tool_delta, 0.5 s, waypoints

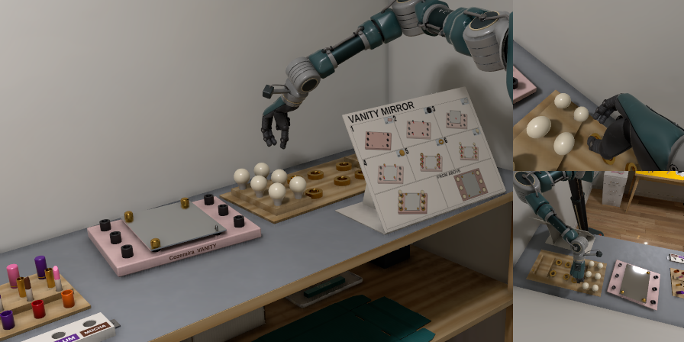R 20 526 1770, 0 100 0, -61 0 79, 32, tips 15 23 124, 24 70 126, 6 70 125, -9 40 66, -21 39 60. Base. Camera 677, -2 32 95, 100 7 0

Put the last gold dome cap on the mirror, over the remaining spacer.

R503499499500500500501t500500500m500500500r500500500l501500499 B453495455
